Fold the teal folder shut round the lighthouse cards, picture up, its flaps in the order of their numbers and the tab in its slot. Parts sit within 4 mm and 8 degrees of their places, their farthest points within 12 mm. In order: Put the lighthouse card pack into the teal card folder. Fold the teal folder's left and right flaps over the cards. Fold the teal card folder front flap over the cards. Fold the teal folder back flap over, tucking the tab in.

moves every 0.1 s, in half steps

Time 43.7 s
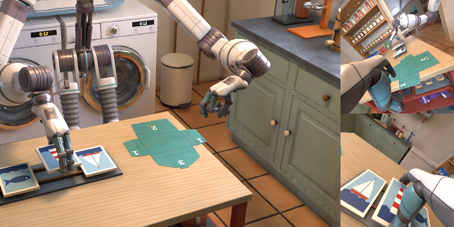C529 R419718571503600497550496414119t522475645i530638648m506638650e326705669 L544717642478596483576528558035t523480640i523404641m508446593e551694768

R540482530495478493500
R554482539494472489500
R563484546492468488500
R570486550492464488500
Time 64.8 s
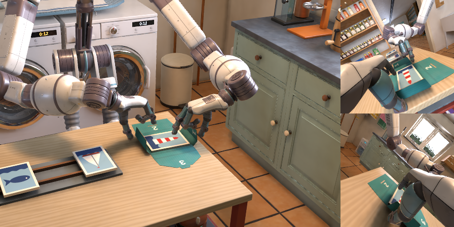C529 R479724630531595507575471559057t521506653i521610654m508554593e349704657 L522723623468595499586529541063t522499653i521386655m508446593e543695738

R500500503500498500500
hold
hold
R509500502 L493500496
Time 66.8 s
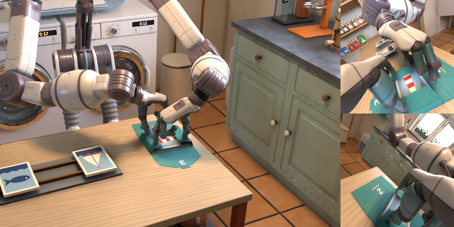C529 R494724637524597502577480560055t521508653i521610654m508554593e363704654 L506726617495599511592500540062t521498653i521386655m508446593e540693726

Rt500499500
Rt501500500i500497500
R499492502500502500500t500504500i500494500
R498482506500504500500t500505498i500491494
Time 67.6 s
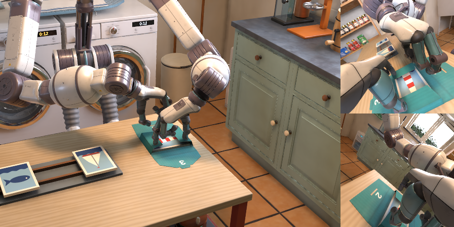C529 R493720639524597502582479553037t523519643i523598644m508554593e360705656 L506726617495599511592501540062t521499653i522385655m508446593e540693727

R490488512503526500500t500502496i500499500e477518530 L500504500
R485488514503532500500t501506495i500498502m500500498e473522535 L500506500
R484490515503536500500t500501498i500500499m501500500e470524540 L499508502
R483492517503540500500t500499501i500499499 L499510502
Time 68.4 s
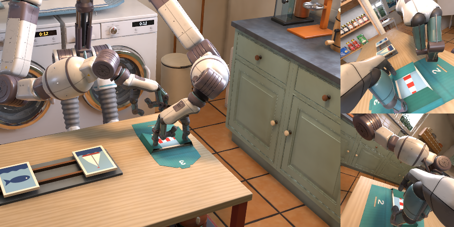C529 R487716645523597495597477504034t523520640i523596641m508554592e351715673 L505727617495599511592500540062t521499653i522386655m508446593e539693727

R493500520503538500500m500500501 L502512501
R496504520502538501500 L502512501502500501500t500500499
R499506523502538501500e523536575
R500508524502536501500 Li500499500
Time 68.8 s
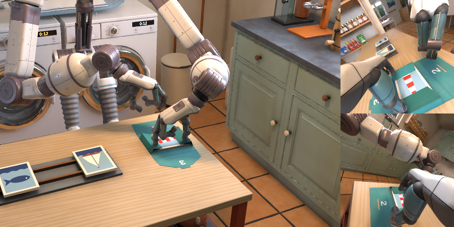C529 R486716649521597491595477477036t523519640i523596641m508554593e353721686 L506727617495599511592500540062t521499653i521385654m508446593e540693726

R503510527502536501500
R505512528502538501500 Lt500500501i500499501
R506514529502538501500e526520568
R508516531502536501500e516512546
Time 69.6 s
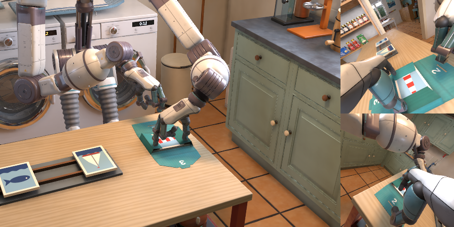C529 R488722660515598486571479433036t523519640i523596641m508554593e361728707 L506727617495599511592500540062t521498653i521386655m508446593e540693726

hold
Li500498499
hold
hold
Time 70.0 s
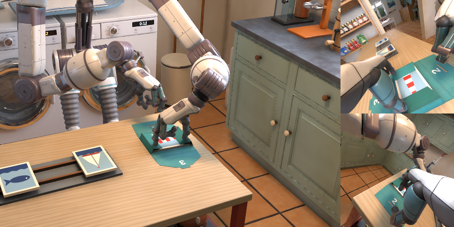C529 R488722661515598486571479433036t523519640i523596641m508554593e362728707 L506727617495599511592500540062t521498653i521386654m508446593e540693726

R501502498
R501502496
hold
Lt500502500
hold
Li499498500
R503510500e494498492
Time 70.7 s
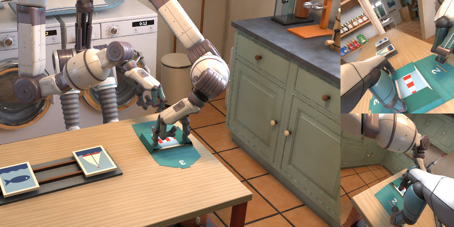C529 R488722660515598486571479433036t523519640i523596641m508554593e362728707 L506727617495599511592500540062t521498653i521386654m508446593e540693726

R506530500e480494475 L500510500
R508546497e472492471 L500510500t501503500
R507548495e479496485 Li500498500
R505542497e486498501 L500508500
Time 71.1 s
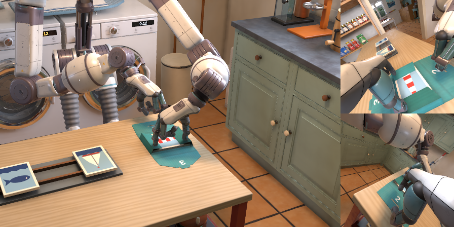C529 R489729660515598485571479433036t523519640i523596641m508554593e358727703 L505727617495599511592500539063t521499654i521386655m508446593e540693726

R503538497e488500508
R502528494e490500505 L502508501500500500500t500499500i500501500
R502518494e496500502 Lt500495501i500506501m500500497
R505510491e500500497 Lt500491501i500510501m501501496
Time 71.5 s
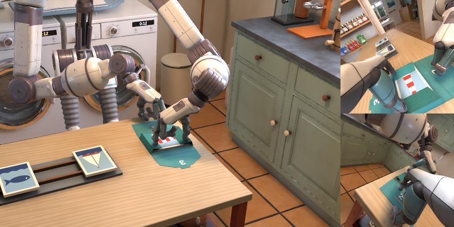C529 R489734659515598486571480433035t523520639i523596641m508554593e356727704 L506727617495599511592500539062t521499654i521386655m508446592e540693726

R506510487e501500496 Lt501493501i501508501
R507510485e500500494 Lm500500496
R506510487e501498496 Lt501499500i501500500m500500496
R505510488t500500501e497498497 Lt501501499i500498499m500500496
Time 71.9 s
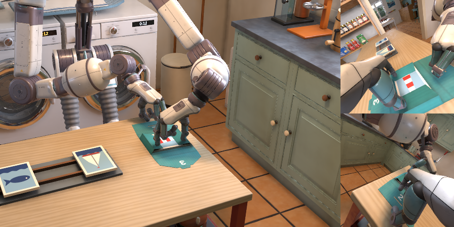C529 R490734658514598486571480433036t523519639i523596641m508554593e358727702 L506727617495599511592500539051t521492654i522394656m509446587e540693726

Lt501503499i500496499m500500496
Lt500504499i499495499m500499498
Lt500504500m500499501
Li500496500m500500503
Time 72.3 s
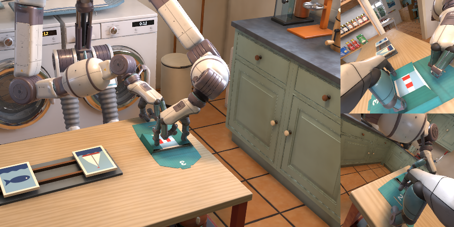C529 R490734657514598486571480432036t524519639i523596641m508554593e358727702 L506727617495599511592500539055t521494653i521390655m509445584e540693727

R502508494 Lt501504500i500496500m500500504
R502502494t499500501 Lm500500504
R504494493 Lm500500504
R504486493t498501501
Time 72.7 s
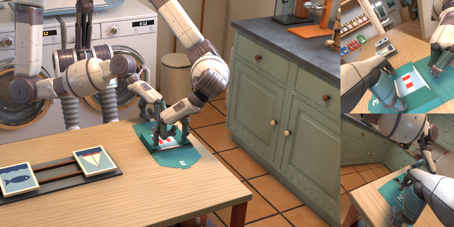C529 R490734657514598486571480432037t524518640i523596641m508554593e358727702 L506727617495599511592500539057t521495654i522388655m509446589e540693726

R504474493 Lm500500502
R503462490t497503500
R509452484e520492464 Lm500500501
R514444475t498504499e520480428
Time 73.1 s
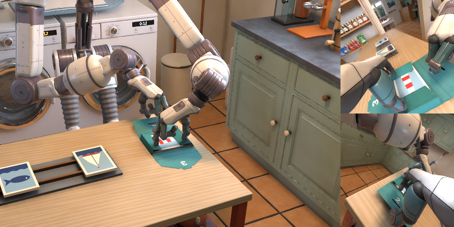C529 R491727655515598486571479433038t523518641i523596641m508554593e361726699 L506727617495599511592500540059t521496654i521387655m509446591e540693726

R516444466t499505498e524476420
R517448459t499505498e529480438
R518458458e534486458
R518468460e529488467 Lm500500501
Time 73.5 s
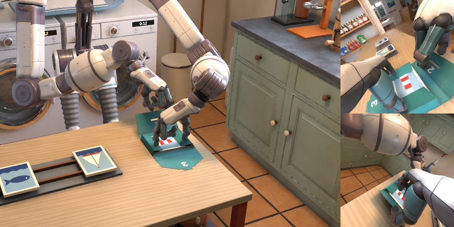C529 R494716648515598486571479433034t523521640i523596641m508554593e366722686 L506727617495599511592500540060t521497653i521387655m509446591e540693726

R515480471e520492477
R507488482e510494488
Rt500500499e503498497
hold
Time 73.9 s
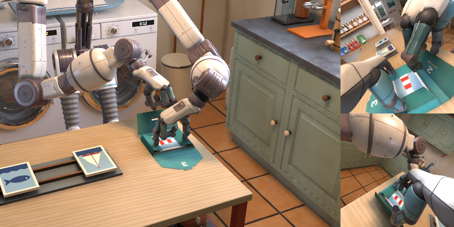C529 R496714644515598486571480433033t522522639i523596641m508554593e369721683 L506727617495599511592500539060t521497653i521387655m509446592e540693726

Rt501498500
R499502502t500496504i499502503
R497508513t499494509i498505508
R493512523498498499500t499493512i498507513
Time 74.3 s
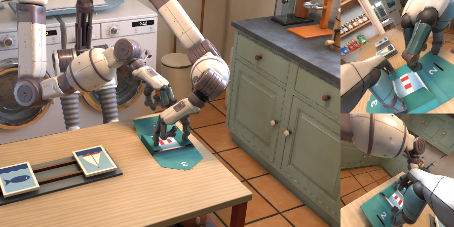C529 R496714645515598486571479433039t522518643i522599645m508554593e369721683 L506727617495599511592500539060t521497653i521387655m509446592e540693726

R488514532498494496500t499493510i499505509
R486514535497492495500t498491506i500508505
R484514537495490493500t502495502
R481514537495488493500t502496500
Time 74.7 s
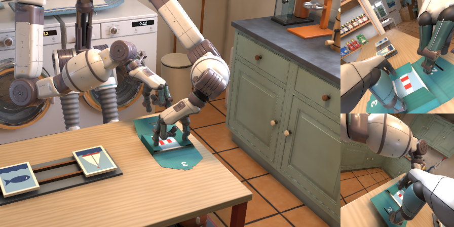C529 R493717652519597484574475437053t520508653i521609655m508554593e361723688 L506727617495599511592500539060t521497653i521387655m509446592e540693726

R473514535495486493500t503497500e436498510
R463514534495484490500t499498500e420492507
R448514529492480488500
R433512529492476485500
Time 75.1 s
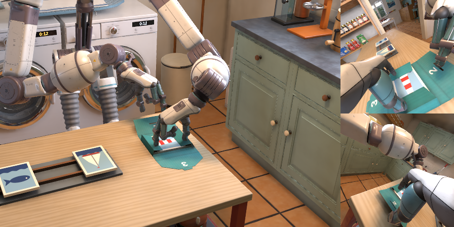C529 R486719659527595482578468447056t522506653i521610655m508554593e345721690 L506727617495599511592500539060t521497653i521387655m509446592e540693726

R420512526490472484500
R418510522490472484500
R444508513496482489500
R478504504500492494500
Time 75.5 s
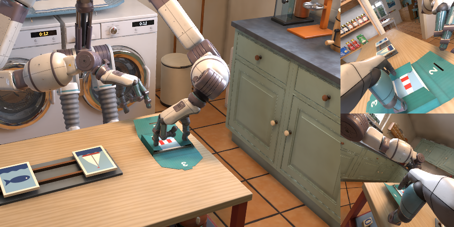C529 R472720664540590482582456463056t521506653i521610655m508554593e318712690 L506727617495599511592500540060t521497653i521387655m509446592e540693726

hold
hold
Li500499500
Lt500502500
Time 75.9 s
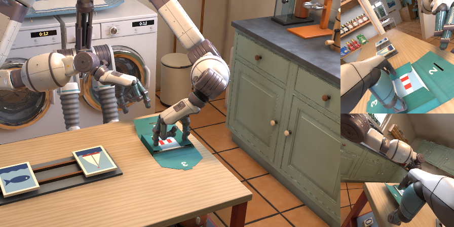C529 R472721664540590482582456464056t521506653i521610655m508554593e317711690 L506727617495599511592500540060t521496654i521386655m509446592e540693726

hold
hold
hold
R498502499t506503501i501504499m500500501
Rt537521500i503521495m500500518
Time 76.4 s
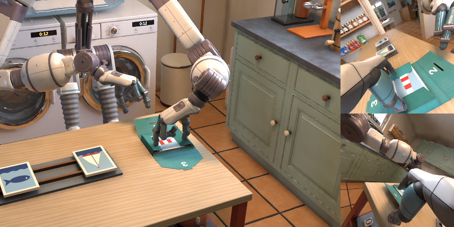C529 R472721664540590482582456464056t522507653i521611655m508554593e317711690 L506727617495599511592500540060t521497654i521386655m509446592e540693726

Rt564553485i507547483m497536555
Rt563581462i512552474m497601553
Rt527593445i510539476m499625517
Rt489575450i509521483m501595482
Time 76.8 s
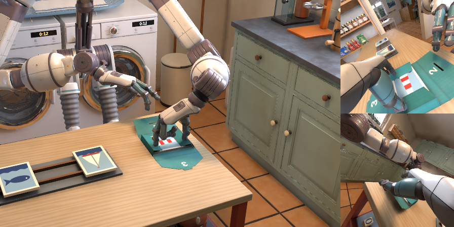C529 R472721664540590482582456464050t598584620i532665631m505644655e317711690 L506727617495599511592500540060t521497654i521386655m509446592e540693726

Rt478542471i505511490m502540478
Rt488513491i502501499m500508493
Rt497493507i493473521m499475515
Rt492475516i489433535m499417519
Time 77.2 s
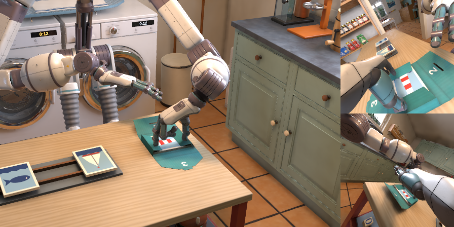C529 R472721664540590482582456464029t578623594i535668629m506677638e317711690 L506727617495599511592500540060t521497654i521386655m509446592e540693726

Rt478458516i490402527m501382480
Rt463447503i496417510m503404448
Rt463454492i500450497m502454447
Rt474470491i501484497m501490474
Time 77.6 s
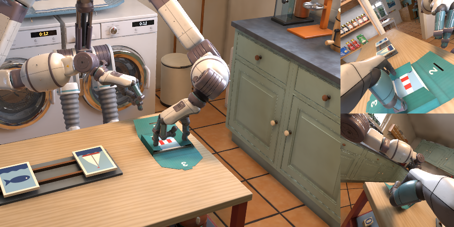C529 R471721664540590482582456464000t544570606i525568656m508556604e317711690 L506727617495599511592500540060t521497654i521386655m509446592e540693726

Rt489488495i500496499m501497491
Rt497498498i500500501m500500494
R500510494t498498498i501494499 L500506500
R496528486i500497499 L501506496
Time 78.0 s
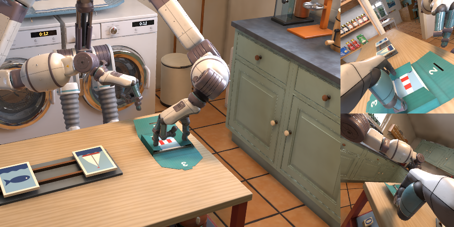C529 R471721664540590482582456464000t532557601i525565655m508554594e316711690 L506727617495599511592500540060t521497654i521386655m509446592e540693726

R494542479i500498499 L502506494
R497544479t499499500i500498500 L505506491
R500538482500498500500i501497499 L505506491
R505532485i500498500 L505506488
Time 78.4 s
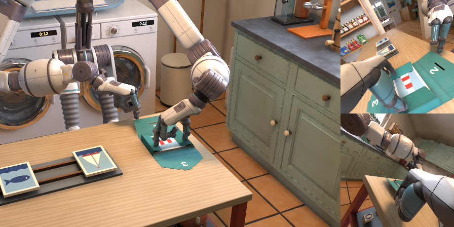C529 R471730660540590482582456464000t530555600i526561654m508554593e314710690 L506727616495599511592500539060t523497654i522386655m509446592e539693725

R506522484i500498500
R509510484
R510490479i500499500 L501506498
R512470476500498500500
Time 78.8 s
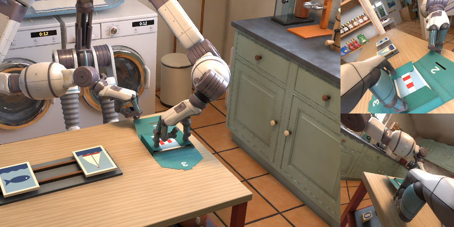C529 R472732656540590483583456465000t530554600i526560654m508554593e316710688 L506727615495599511592500539061t523497654i522386655m509446592e539693724

R513458469498496499500e510482448 Lt498500500m500500499
R516456463497494497500
R518460458497492497500
R521466452498488496500
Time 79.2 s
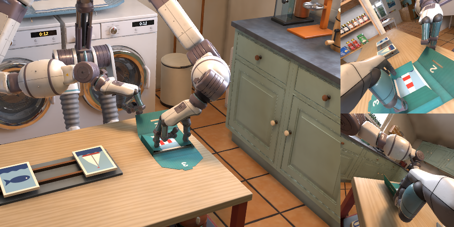C529 R475723650542589482583454469000t530555600i526559653m508554593e318706677 L507727615495599511592500539060t523497654i522386655m509446591e539693724

R523474446497486495500 Li500501500
R525482440495484493500
R527492438494480492500 Lm500500499
R525498437495478490500
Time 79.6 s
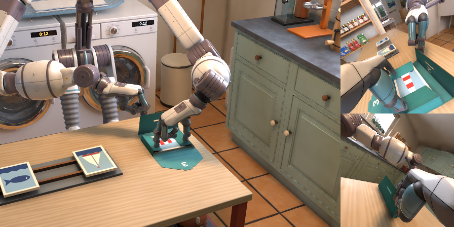C529 R481718639548586484584450480000t530555600i526559653m508554593e319697662 L506727615495599511592500540060t523497654i522387655m509446591e539693724

R523504443495478490500
R520508449494478489500 Li500499500
R517512459496478489500 Lm500500501
R512514468498480490500
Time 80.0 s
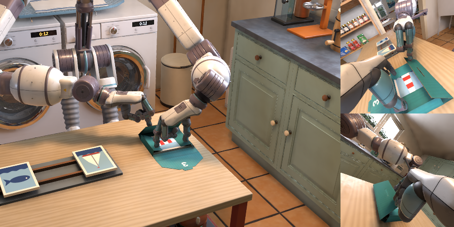C529 R485719629556582489582443496000t530555600i526559653m508554593e321682646 L506727615495599511592500540060t523497654i522386655m509446590e539693724

R509516474497482492500 Lt499501500
R509518481497484492500
R505516485498486493500
R503516487500486494500 Li500501500
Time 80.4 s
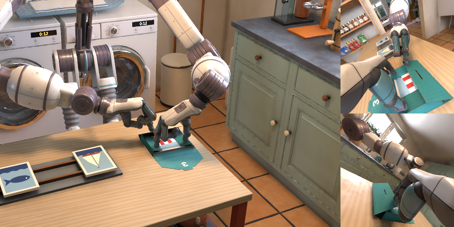C529 R487722625562578494578438506000t530555600i526559653m508554593e325664631 L507727615495599511592500540060t523497654i522386655m509446591e539693724

R502514486498486496500 Lt499500499
R502516486498488496500 Lm500500499
R503522487498488496500
R503526490498490499500 L500506500
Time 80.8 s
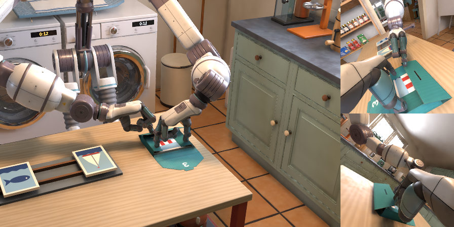C529 R487724623566575498574434513000t530555600i526561654m508554593e332648621 L507727615495599511592501540059t521497653i521387655m509446590e539693724

R506528490 Lt500501500
R505530494 Li500499500
R505534494i501496499
R508536494502500504500 Lm500500501
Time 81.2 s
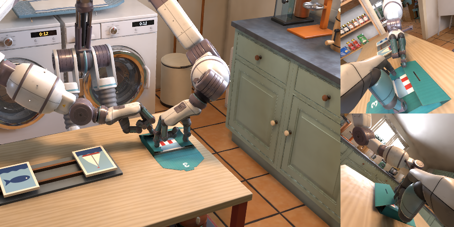C529 R487724623567574499573433516000t530555600i525564655m508554593e334646620 L506727615495599511592501540060t521497653i521388655m509446590e539693724

Ri501494498
Ri501493497
hold
Ri501492497 Lt500501500
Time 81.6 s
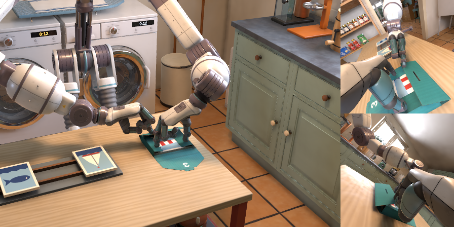C529 R487724623568573500572433516000t530554600i525562654m508554593e335646619 L506727615495599511592501540060t521497653i521388655m509446591e539693724

hold
Ri501492497
R507530495
R507522495 L502504494m500500501
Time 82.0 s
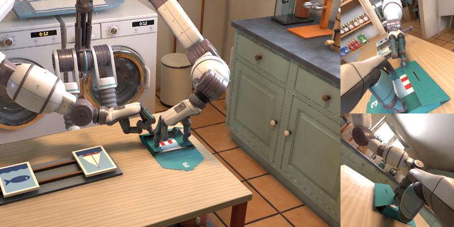C529 R487724623568573500573433516000t530554600i525562654m508554593e335646619 L506727615495599511592501540060t521497653i521388655m509446591e539693725

R507518495i501492497 L504502493
R507518495 L505502491i500498500
R504518495 L506502490
L505502488
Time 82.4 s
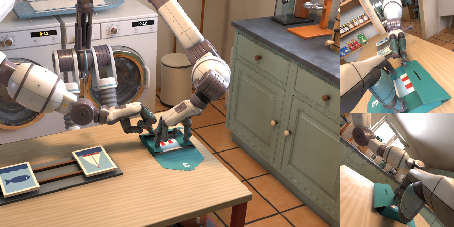C529 R488724623567574500573434516000t529554600i526560653m508554593e335645619 L507727614495599511592500540061t522498653i521386655m509446592e539693724

L505502488
Ri501494498 L505504488t500501500m500500501
L505504491
L504504493
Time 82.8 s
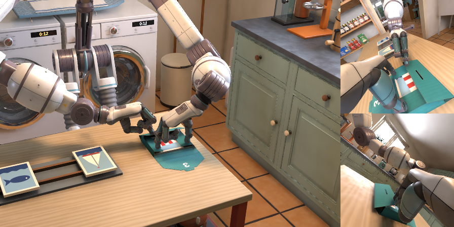C529 R488724623567574500573434516000t529554600i526560654m508554593e335645619 L508727612495599511592500539062t522498653i521386655m509446593e539692722

R503518497i501494498 L504506495
R501516498 L503508497t499501500
R500510500 L501510498
R497500503 L501512498
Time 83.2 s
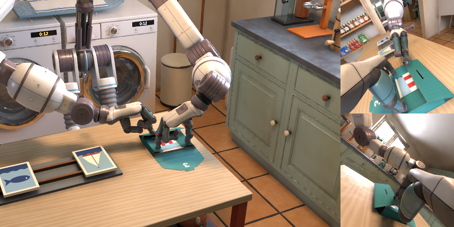C529 R487724623567574500574434516000t529554600i526560654m508554593e335645619 L508727612495599511592501539062t522499653i521386655m509446593e539692722

R495490512499500502500
R492482522494496500500 L500512500
R490480533490494499500
R490484542489492498500
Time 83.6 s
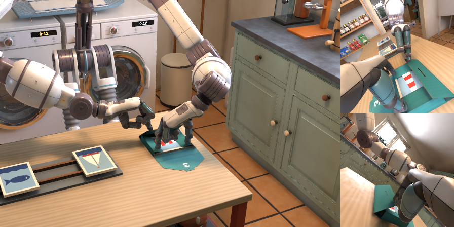C529 R486720626567575498573435520000t529554600i526558653m508554593e331645620 L508727612494599511592501539062t522499653i522386655m509446593e539692722

R489492549489492498500i500497499 Li499499499
R490494552486490498500i500498499 Lt498501500
R487502558486488498500i500501500
R487510558484488497500i500501500
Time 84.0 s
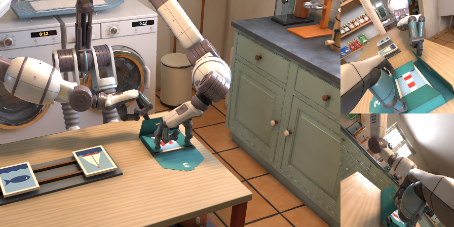C529 R483719637568573495571437531000t529554600i526558653m508554593e326648623 L508727612494599511592501539062t522498653i521385654m509446593e539692722

R489516556486490498500i500502501 Li500499500
R490522552486490498500
R493524544489492498500 Lt499502500i500499501
R497526534490492499500 Lt498502500
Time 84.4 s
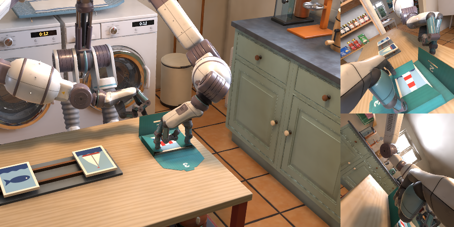C529 R481722648569572492567439542000t529554600i526560654m508554593e324654627 L508727612494599511592501539062t522498653i522384654m509446593e539692722

R502532525493494499500 Lt498503500
R509536511 L503512500i499501500
R513540500 Li499502500
R515534489
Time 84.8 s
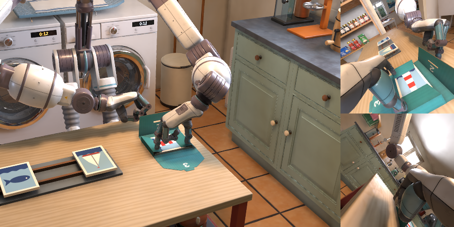C529 R482729651570571491566441546000t529554600i526560654m508554593e326659628 L507727612495599511592501539063t521498654i521384655m509446593e538692722

R516528485 Lt498503499
R517520477 Li499503500
R515512476 Li500503500
R513506479
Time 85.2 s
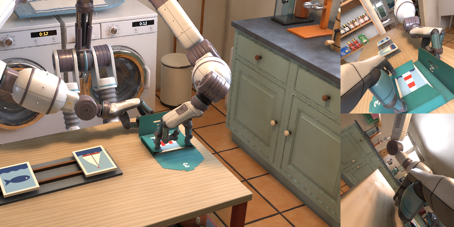C529 R485733647570571491566440546000t529554600i526560654m508554593e331659626 L508728612494599511592501539063t521499653i521385654m509446593e538692722

R510504485
hold
hold
hold
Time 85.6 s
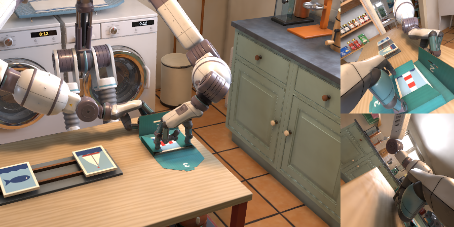C529 R487733645570571491566440546000t529554600i526560654m508554593e332658625 L508728612495599511592501540063t521499653i521385654m509446593e538692722

R504502493 Li500503501
R506504487 Lt499502499
R509502484
R507502485
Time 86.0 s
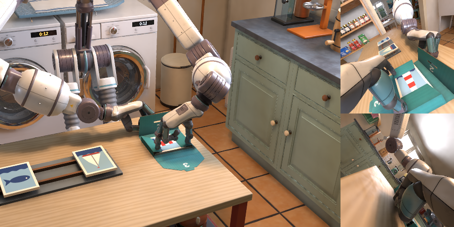C529 R488733643570571491566440546000t529554600i526560654m508554593e334657624 L508728612494599511592501539063t521499653i521385655m509446593e538692722

R506500487 Li500503500
R505500488
R505500491 Lt499501500
R505498491
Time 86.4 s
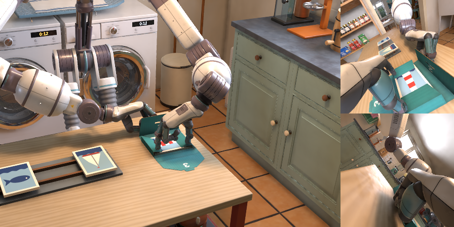C529 R488733642570571492566440546000t529554600i526560654m508554593e335656623 L508728612494599511592501539063t521500653i521386655m509446593e538692722

R506496490i499499500
R505492488
R505492485
R505494485i500498499 Lt501501501
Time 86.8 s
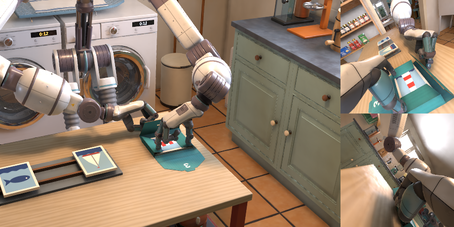C529 R489731640570571492566440546000t530555600i526560654m508554593e336655622 L508728612495599510592501540062t519499653i521387655m509446593e538692722

R505498488i500499500 Li501500500
Lt503500501
hold
R501502496i500498499 Li501499500
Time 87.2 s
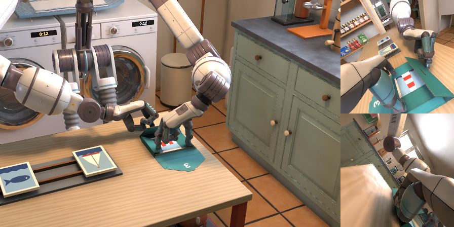C529 R489731640570571492566440546000t530555600i526559654m508554593e336654622 L508728612495599511592500539062t520499654i521387655m509446593e539692722

Ri500499500 Lt503501500
Ri500498499
Ri500497499 Lt504501500
R500502497503498503500 Li501499501
